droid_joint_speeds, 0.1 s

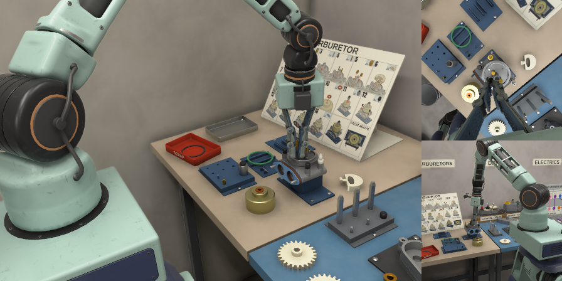R joints 59 47 -29 94 36 45 102, 154 -533 129, 9 -3 -100, -46 -89 -1, 7. Torso joints 434. Base. Camera -539 -2 610, 81 -37 -46, -45 -89 -9

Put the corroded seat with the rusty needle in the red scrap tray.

[0.10, 0.02, 0.14, -0.04, -0.11, -0.05, 0.10, 0.84, 0.002, 0.000, 0.000, 0.00]
